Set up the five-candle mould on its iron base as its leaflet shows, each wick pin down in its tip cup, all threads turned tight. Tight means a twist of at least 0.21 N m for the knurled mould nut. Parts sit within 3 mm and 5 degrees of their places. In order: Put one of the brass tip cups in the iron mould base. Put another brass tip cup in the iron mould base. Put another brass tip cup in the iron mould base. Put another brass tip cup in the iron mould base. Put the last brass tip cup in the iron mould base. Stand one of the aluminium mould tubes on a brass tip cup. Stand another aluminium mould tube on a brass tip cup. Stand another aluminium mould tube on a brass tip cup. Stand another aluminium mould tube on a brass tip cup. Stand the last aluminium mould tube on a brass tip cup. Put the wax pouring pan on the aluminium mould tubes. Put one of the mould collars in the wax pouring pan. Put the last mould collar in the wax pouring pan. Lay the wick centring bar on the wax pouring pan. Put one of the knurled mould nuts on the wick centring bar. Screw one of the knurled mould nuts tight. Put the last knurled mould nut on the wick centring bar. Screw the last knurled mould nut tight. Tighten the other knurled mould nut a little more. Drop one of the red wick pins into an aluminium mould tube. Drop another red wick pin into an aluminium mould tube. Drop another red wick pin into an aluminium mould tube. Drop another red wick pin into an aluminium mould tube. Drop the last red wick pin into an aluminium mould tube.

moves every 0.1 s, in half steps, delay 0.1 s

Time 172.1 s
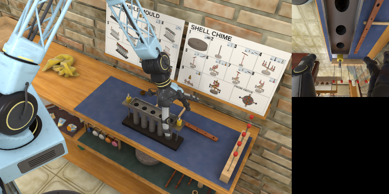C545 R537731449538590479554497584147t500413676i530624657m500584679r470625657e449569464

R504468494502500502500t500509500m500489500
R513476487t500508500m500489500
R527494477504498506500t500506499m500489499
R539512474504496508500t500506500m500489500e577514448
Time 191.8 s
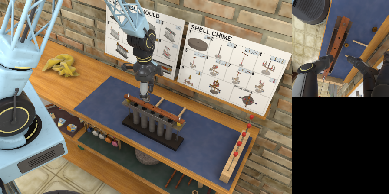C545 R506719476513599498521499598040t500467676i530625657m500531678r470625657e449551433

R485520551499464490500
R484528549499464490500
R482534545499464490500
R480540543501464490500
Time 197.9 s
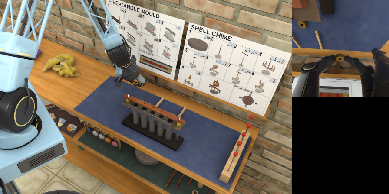C545 R489737515523591535415501553023t500475676i530600674m500522677r470600674e427570476

R480424421498492502500t500508497i500496502m500488496r500496502
R480430415498492502500t500510497i500496501m500486495
R481438409500492502500r500498501
R481456407500490500500t500509497
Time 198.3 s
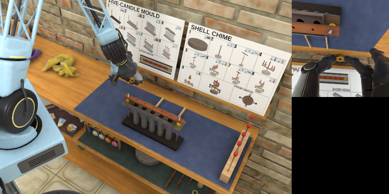C545 R485721499521591537412501548023t500476675i530595676m500522677r470596676e426554455

R483474411500492500500
R486494429500494502500
R490510454500496502500
R493516476
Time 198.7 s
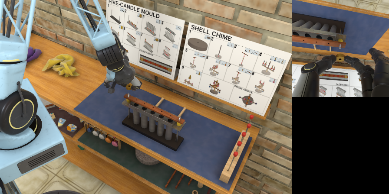C545 R483716483519590538410500543023t500476675i530594676m500522677r470595676e426546440

R495514490
R496508496
hold
hold
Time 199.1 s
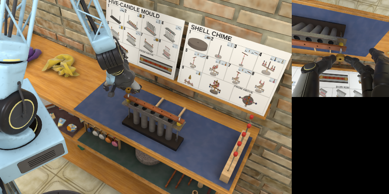C545 R482718481518591538410500543023t500476675i530594676m500522677r470595676e428547442

hold
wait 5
R496504498
R494506498
R494508500
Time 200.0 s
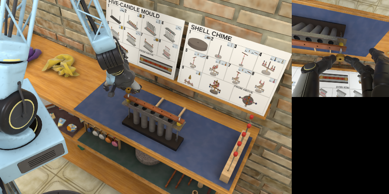C545 R482718481518591538410500543023t500476675i530594676m500522677r470595676e428547442

R496508500
R496510498
R496510498
R496510498
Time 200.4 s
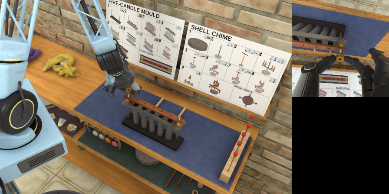C545 R482720481518591538410500543023t500476675i530594676m500522677r470595676e428548444

R496508500
R496510498
R496510498t500508498m500489497r500499500
R498512498t500505499m500493498
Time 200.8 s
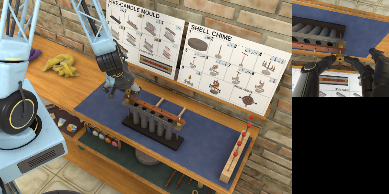C545 R482721481518591538410500543023t500476675i530594676m500522677r470595676e428549446

R498512498t500504499i500503499m500495499r500503499
R498512498i500505498m500494498r500505498
R496510498i500506498r500506497
R496508498i500505498r500504498
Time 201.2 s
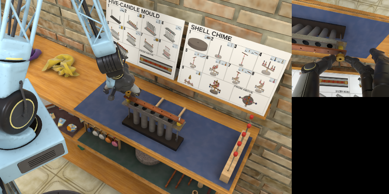C545 R482723481518591538410500543024t500475676i530597675m500522678r470597675e429551449

hold
Rm500493498r500502499
Rt500506498i500499500m500492497r500499501
Ri500497501m500490497r500497502
Rt500508498i500495502m500489497r500495502
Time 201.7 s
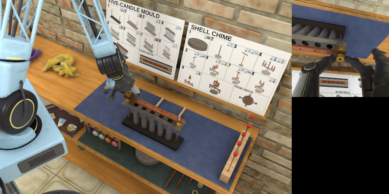C545 R482724481518591538410500543023t500475676i530600674m500522678r470601673e430551450

R496504500t500504499i500499501m500494499r500498501
R496506500t500499500i500502499m500501500r500503498
Rr500504498
R496504500t500499500i500502499m500501500
R498498500t500499500m500501500
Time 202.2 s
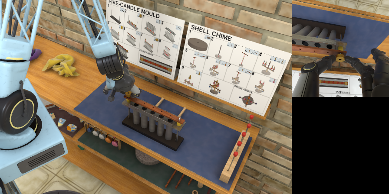C545 R482724481518591538410500543025t500474676i530600674m500523678r470600674e430552450

R498490498t500499500m500502500
R494484500496496502500t500495500i500502499m500505500r500502499e509494484
R494478500492494504500t500494500i500512493m500506500r500513493e514486465
R496480502488492505500i500516490r500516490
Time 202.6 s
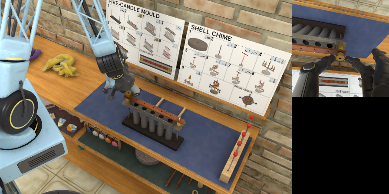C545 R482722481517591538409500542029t500473676i530601673m500525678r470601673e429550447

R498486500488492505500i500516489m500503500r500516489
R500494502490492503500i500513490r500507495
R498496504490492503500i500509493r500506495
R498498504490492505500i500506495r500505496
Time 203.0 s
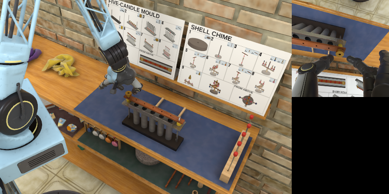C545 R482719481513594531407500537039t500468676i530618662m500530678r470615665e430546438

R500498502488490505500r500507494
R498500500486488505500i500501499
R496498502484488505500
R496498502480486505500r500502498
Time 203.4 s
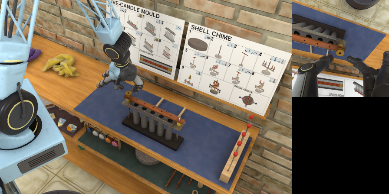C545 R482718482508597524405500530039t500467676i530624658m500530678r470623659e428546441

R500496504474482507500e470532580
R500498502472482505500e468540586
R502500500476484503500r500502498
R498502500482488503500
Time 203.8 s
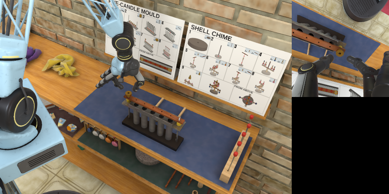C545 R482717482502600509402500519039t500467676i530625657m500530678r470623659e420550452

R498504500488492501500
R498506500494472500500
R498504500498434500500
R498500498500406500500
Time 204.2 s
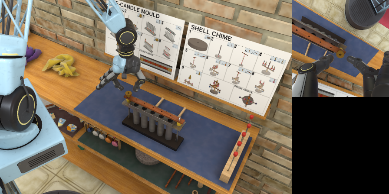C545 R482717482500600499400500506039t500467676i530625657m500530678r470623659e416553458

R500500498500396500500
R498500500500396500500
R498500500500396500500
R498500500500396498500
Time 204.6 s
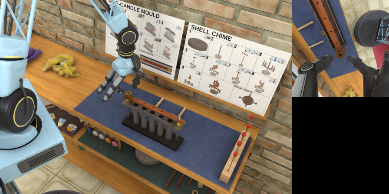C545 R483717482500600499420500440039t500467676i530625657m500530678r470623659e423551452

R496500498500396498500
R496500500500402500500
R498500500500408500500e530508498
R498500498500412500500e519512511
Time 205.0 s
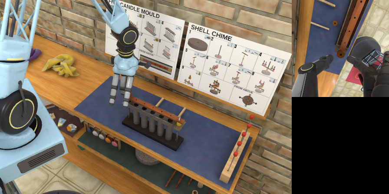C545 R482717482500600499482499402039t500467676i530625657m500530678r470623659e429549446

R496500500500414500500e515512515
R498500500500416500500e515512515
R498500498500430500500
R496502498500448498500e513512515
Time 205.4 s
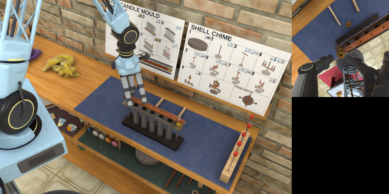C545 R483717482500600500543500410039t500467676i530625657m500530678r470623659e429549445

R498502498500472498500
R498506500500490500500e509516528
R498506500e510518530
R498508500e508518530
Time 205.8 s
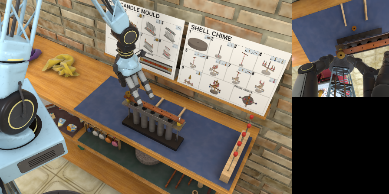C545 R483717482500600500564500424039t500467676i530625657m500530678r470623659e429549446

hold
hold
hold
hold
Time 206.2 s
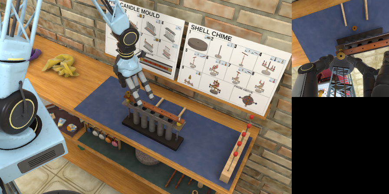C545 R483718482500600500564500423039t500467676i530625657m500530678r470623659e428550448

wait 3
R498506498
R498512496e514518529
R500520496e516524537
R500526498e518528539
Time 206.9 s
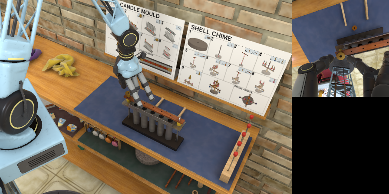C545 R483720482500600500564500423039t500467676i530625657m500530678r470623659e429551449

R498524498e518526535
R498516498e514522531
R498506498500500498500e511516523
hold
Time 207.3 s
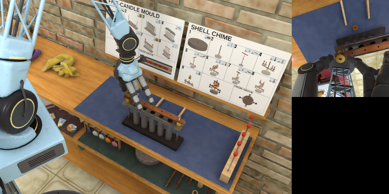C545 R483724482500600500564500423039t500467676i530625657m500530678r470623659e429553453

R498502498
hold
Rt500502500m500499500r500502498
Rt500506500m500495500
Rt500509500m500492500
Rt500511500m500489500
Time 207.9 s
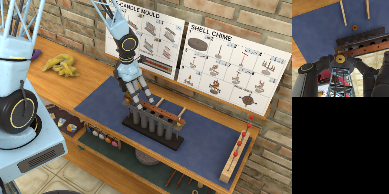C545 R483724482501600500564499423037t500469676i530625657m500529678r470622659e429553454

Rt500502500m500499500
Rt500504498i500497502m500494498r500501499
Rt500508496i500493506m500488495r500498502
Rt500511496i500493506m500483494r500494505
